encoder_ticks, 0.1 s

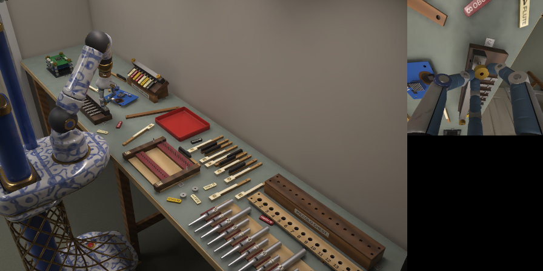R joints -9 38 44 105 -23 48 -101, 372 333 104, -10 10 -99, -95 28 12, 16, tips 0 -8 146, 26 17 150, -7 4 146. Torso joints 579. Base. Camera -303 -1464 1153, 48 67 -57, 81 -59 -2
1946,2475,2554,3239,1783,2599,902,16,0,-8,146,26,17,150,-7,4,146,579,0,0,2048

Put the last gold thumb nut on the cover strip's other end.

1946,2498,2556,3209,1795,2640,890,1,0,-4,144,16,11,147,-3,4,144,579,0,0,2048
